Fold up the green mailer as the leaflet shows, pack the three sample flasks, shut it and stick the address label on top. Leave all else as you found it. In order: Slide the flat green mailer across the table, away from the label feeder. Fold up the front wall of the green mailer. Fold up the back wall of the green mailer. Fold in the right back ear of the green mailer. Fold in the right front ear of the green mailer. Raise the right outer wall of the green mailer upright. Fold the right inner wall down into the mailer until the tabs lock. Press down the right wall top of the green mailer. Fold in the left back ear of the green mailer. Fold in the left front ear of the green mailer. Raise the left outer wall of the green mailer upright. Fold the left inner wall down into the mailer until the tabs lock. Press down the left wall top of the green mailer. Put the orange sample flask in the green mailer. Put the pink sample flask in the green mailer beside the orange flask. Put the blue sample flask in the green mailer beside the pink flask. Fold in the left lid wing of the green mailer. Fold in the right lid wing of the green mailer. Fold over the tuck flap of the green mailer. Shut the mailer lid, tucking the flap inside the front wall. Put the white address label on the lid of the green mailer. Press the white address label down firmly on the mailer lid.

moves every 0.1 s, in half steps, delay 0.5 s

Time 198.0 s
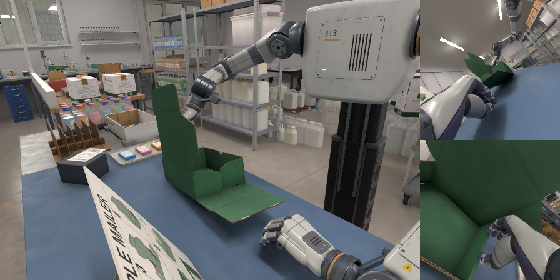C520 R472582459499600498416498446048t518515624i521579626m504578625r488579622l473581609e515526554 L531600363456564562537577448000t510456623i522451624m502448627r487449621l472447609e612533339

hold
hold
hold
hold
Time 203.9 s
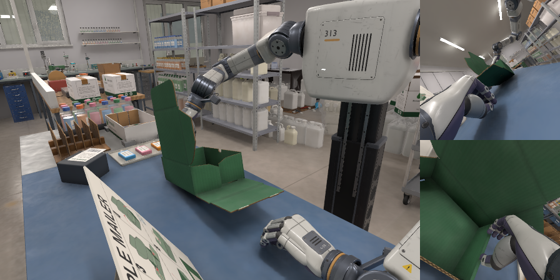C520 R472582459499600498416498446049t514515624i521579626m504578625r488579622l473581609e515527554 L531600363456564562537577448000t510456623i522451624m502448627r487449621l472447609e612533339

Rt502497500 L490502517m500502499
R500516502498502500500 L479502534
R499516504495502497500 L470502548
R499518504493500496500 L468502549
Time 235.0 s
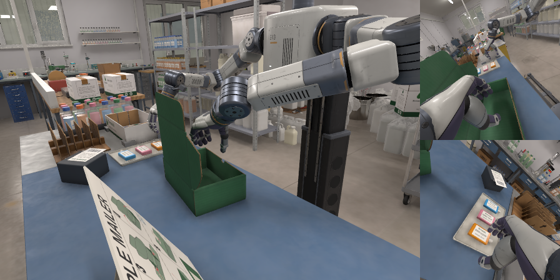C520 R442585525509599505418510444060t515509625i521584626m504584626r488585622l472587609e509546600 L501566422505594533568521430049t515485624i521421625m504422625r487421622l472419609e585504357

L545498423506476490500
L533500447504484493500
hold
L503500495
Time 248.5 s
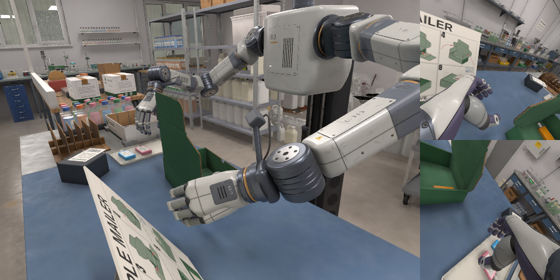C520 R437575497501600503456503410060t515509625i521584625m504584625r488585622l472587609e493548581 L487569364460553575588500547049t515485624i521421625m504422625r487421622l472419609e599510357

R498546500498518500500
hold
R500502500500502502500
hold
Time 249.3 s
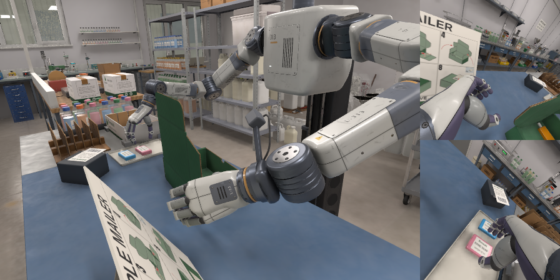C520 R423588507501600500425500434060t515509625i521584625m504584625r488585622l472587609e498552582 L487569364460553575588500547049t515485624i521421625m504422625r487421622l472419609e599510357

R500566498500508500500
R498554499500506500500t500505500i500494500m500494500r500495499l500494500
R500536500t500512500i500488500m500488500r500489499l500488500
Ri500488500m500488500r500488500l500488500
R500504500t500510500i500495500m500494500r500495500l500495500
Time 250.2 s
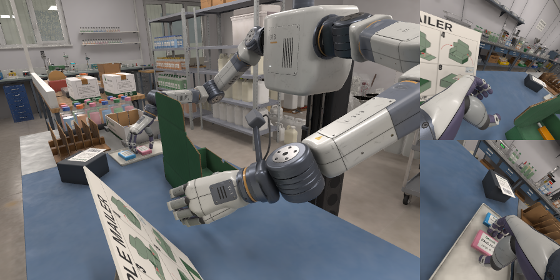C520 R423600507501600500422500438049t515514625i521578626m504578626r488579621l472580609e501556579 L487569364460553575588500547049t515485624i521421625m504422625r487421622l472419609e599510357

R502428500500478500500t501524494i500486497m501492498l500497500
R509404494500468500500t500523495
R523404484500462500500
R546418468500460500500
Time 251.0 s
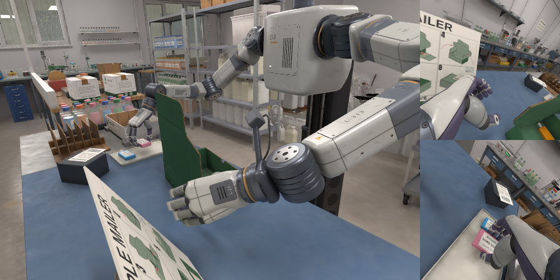C520 R423590507500600500430500429041t516518624i521574625m504574625r487573622l472570609e498551582 L487569364460553575588500547049t515485624i521421625m504422625r487421622l472419609e599510357

R597486434500464500500
R597486434500464500500
R597486432500462498500e493520461
R595488426500462498500
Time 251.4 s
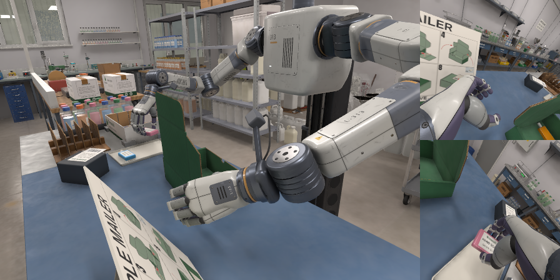C520 R435577499500600500452500412041t516518624i521574625m504574625r487573621l472569609e495548582 L487569364460553575588500547049t515485624i521421625m504422625r487421622l472419609e599510357

R590492421500462498500
R580496413500462500500
R570500405500460500500
R558504398500460500500
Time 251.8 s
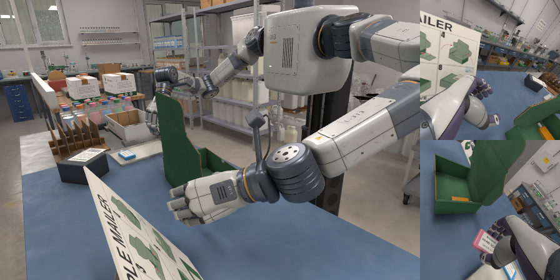C520 R454574486500600501475501403041t516518624i521574625m504574625r487573621l472569609e494550578 L487569364460553575588500547049t515485624i521421625m504422625r487421622l472419609e599510357

R551508393500462498500
R543510389500464498500
R541512389498464500500
R537516395498466500500t499523494
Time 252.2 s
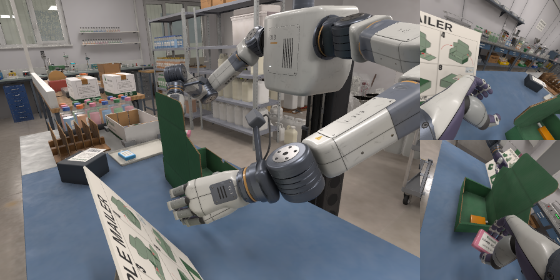C520 R471572471500600500501500400041t516518624i521574625m504574625r487573621l472569609e491554567 L487569364460553575588500547049t515485624i521421625m504422625r487421622l472419609e599511357

R531524406498468500500
R518540436500478500500
R506550464
R497538488
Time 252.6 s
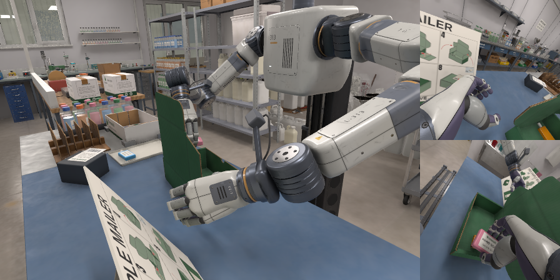C520 R482574450501600501527501404041t516518624i521574625m504574625r487573621l472569609e488554546 L487569364460553575588500547049t515485624i521421625m504422625r487421622l472419609e599511357

R498514499498500500500
hold
hold
hold
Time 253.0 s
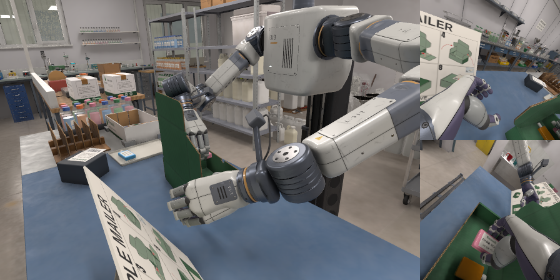C520 R488578432500600501547501411041t515518624i521574625m504574625r487574621l472569609e488553528 L487569364460553575588500547049t515485624i521421625m504422625r487421622l472419609e599511357

R495528497
R491554496
R489572496
R489566496
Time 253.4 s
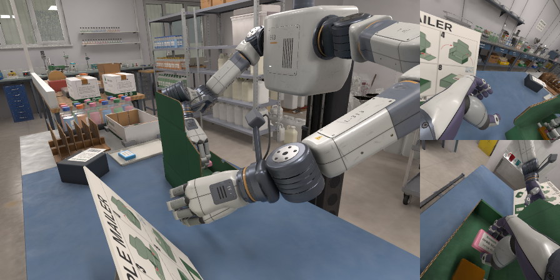C520 R487583431500600500547500412041t515518624i521573625m504574625r487574621l472569609e490554527 L487569364460553575588500547049t515485624i521421625m504422625r487421622l472419609e599511357

R493556498
R498544499t500518497i500490498m500495499r501498499
R500526500t500506500i500497500m500498500r500499500
Rt500499500i500501500m500501500r500501500l500501500
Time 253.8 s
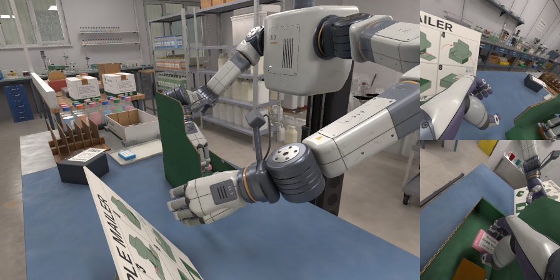C520 R487588430500600500547500412041t515518624i521573625m504574625r487574621l472569609e491555527 L487569364460553575588500547049t515485624i521421625m504422625r487421622l472419609e599511357

Rt500497500i500503500m500503500r500503500l500504500
Rt500496500i500505500m500505500r500505500l500505500
Rt500497500
Ri500502500
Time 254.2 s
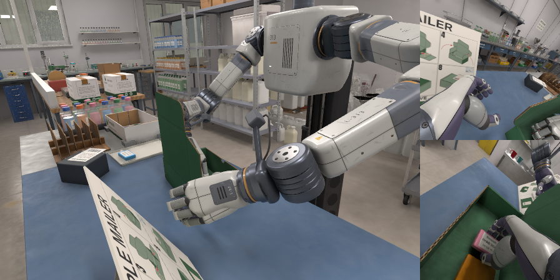C520 R485599430500600500547500412041t515518624i521574625m504574625r488574621l472569609e493558527 L487569364460553575588500547049t515485624i521421625m504422625r487421622l472419609e599511357

hold
hold
Rt500501500r500501500l500507500
hold
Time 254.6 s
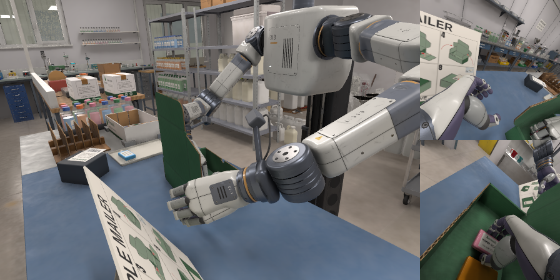C520 R485601430500600500547500412047t515515624i521577625m504577625r488577621l472573609e494559527 L487569364460553575588500547049t515485624i521421625m504422625r487421622l472419609e599511357

Rl500506500
hold
hold
R502464500
R504426501
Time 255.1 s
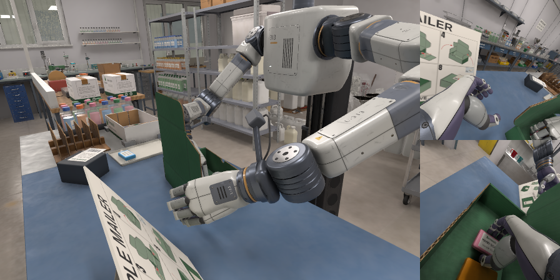C520 R485601430500600500547500412051t515513624i521579626m504579626r488579621l472576609e494559527 L487569364460553575588500547049t515485624i521421625m504422625r487421622l472419609e599511357

R508396506
R511394520500502500500t500496500i500505500m500505500r500505500l501504500
R501408547500512500500
R485430576500524500500l500504500
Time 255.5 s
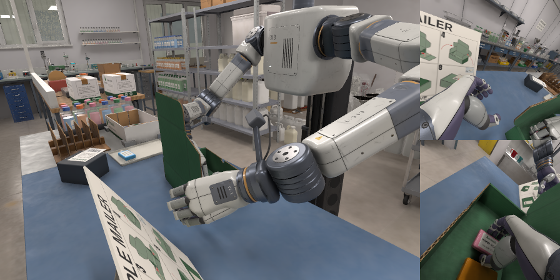C520 R485601430500600500547500412050t515514624i521579626m504579626r488580621l472582609e494559527 L487569364460553575588500547049t515485624i521421625m504422625r487421622l472419609e599511357

R470458600500532498500
R462476610498534499500
R459488611500536498500
R454490608500536500500
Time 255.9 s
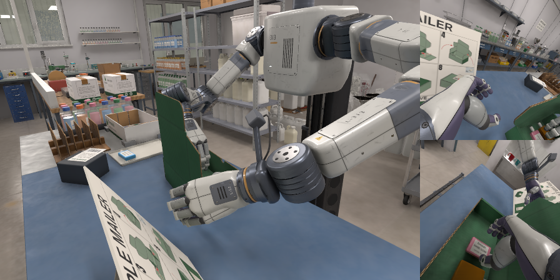C520 R487581432500600500546500411054t515512624i521581626m504582626r487582622l472584609e490555528 L487569364460553575588500547049t515485624i521421625m504422625r487421622l472419609e599511357

R444492600500538500500
R432494592498538500500
R416500580498540500500
R405502568500538500500
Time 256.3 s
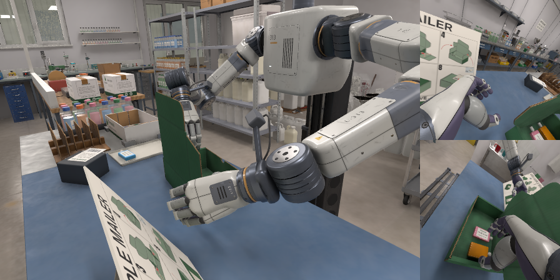C520 R481573451500600499527499404059t515510624i521584626m504584625r487585621l472587609e488555545 L487569364460553575588500547049t515485624i521421625m504422625r487421622l472419609e599511357

R398506553500538500500
R391506544500538500500
R388508541498538500500
R390508539498536500500
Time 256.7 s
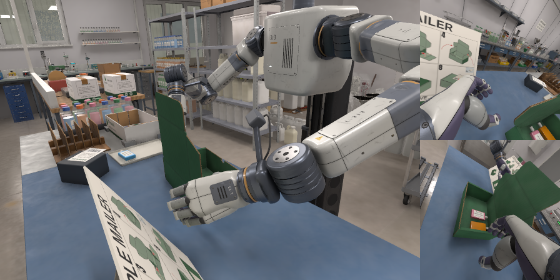C520 R469572470499600498501498400059t515510624i521584626m504584625r487585621l472587609e491554565 L487569364460553575588500547049t515485624i521421625m504422625r487421622l472419609e599511357

R388508539499536502500
R390508539499536502500
R390510539499536502500
R394516538498538500500
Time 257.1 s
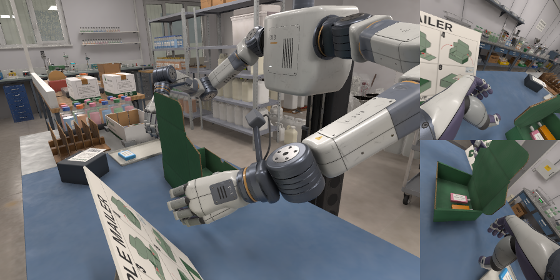C520 R449573481499600498475497403059t515510624i521584626m504584625r488585621l472587609e492551573 L487569364460553575588500547049t515485624i521421625m504422625r487421622l472419609e599511357

R403528533500538502500
R416544528500538502500
R448560516499534502500
R479564507499528502500
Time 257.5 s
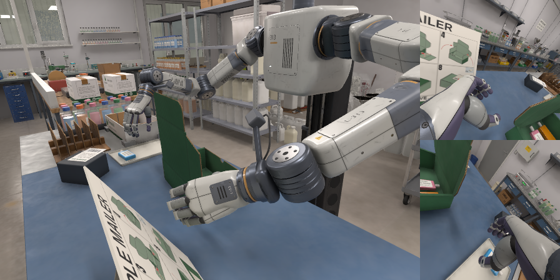C520 R427574489498600496452496412059t515510624i521584626m504584625r488585621l472587609e490549573 L487569364460553575588500547049t515485624i521421625m504422625r487421622l472419609e599511357

R498548500
R501522498500506500500
hold
hold
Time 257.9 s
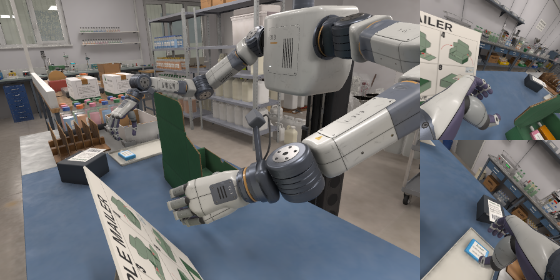C520 R409581495497600497432495427059t515510624i521584626m504584625r488585621l472587609e487548568 L487569364460553575588500547049t515485624i521421625m504422625r487421622l472419609e599511357

hold
R502526500
R502552501
R502568501
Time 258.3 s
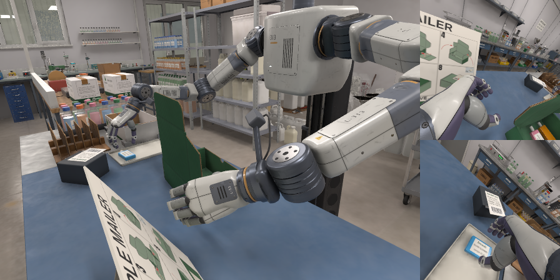C520 R408588495497600496425495434059t515510624i521584626m504584625r488585621l472587609e489552567 L487569364460553575588500547049t515485624i521421625m504422625r487421622l472419609e599511357

R500556500t500507500i500494500m500494500r500494500l500495500
R500534500t500513500i500488500m500488500r500488500l500488500
R500516500t500512500i500488500m500488500r500488500
Rt501503500i500498500m500499500r500494500
Rt501511498i499496499m500500499r500499500l500498500
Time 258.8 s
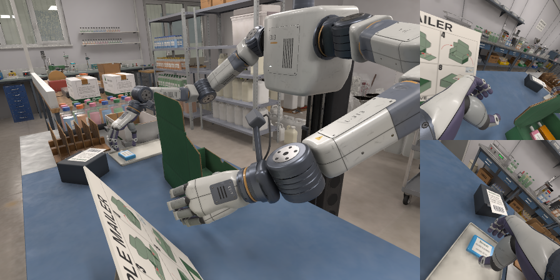C520 R408593495497600496425495434059t515510624i521584626m504584625r488585621l472587609e490553566 L487569364460553575588500547049t515485624i521421625m504422625r487421622l472419609e599511357

Rt502521495i499492498m500498498r500498500
R500496500t501523495i500490498m500495499
R500464500500490500500t501523494i500486497m500493498r500497499l500498500
R504426499498480500500t500522495r501496499l500497500
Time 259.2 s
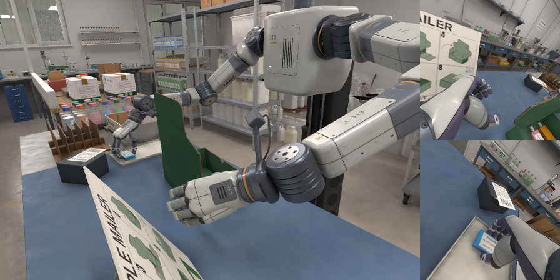C520 R408600495496600496425495434043t515517625i521575626m504575626r487575622l472577609e492555565 L487569364460553575588500547049t515485624i521421625m504422625r487421622l472419609e599511357

R515396494499470502500
R538394487496464501500
R569416477498462500500
R595444467498462499500
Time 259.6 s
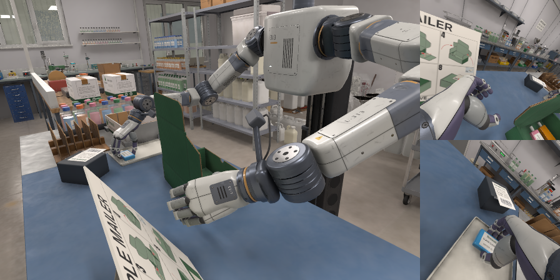C520 R408600496497600496425495434041t516520624i521576625m504576625r487575622l472575609e492555565 L487569364460553575588500547049t515485624i521421625m504422625r487421622l472419609e599511357

R612470459498464499500
R614480460498468499500
R618488460498468499500
R617488458498468499500
